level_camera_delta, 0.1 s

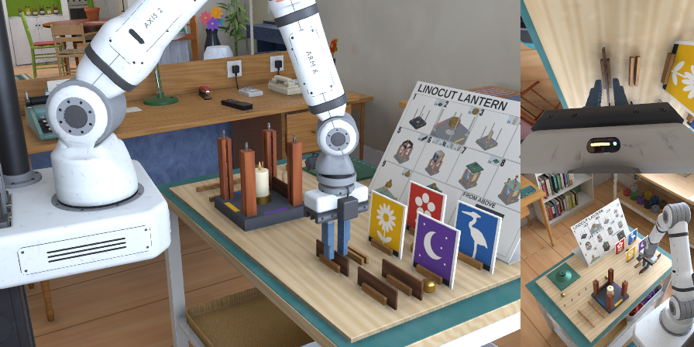R 123 501 993, 0 100 0, 88 0 48, 20. Base. Camera 1368, -1 33 94, 100 3 0

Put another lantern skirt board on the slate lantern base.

R499507500500500500500
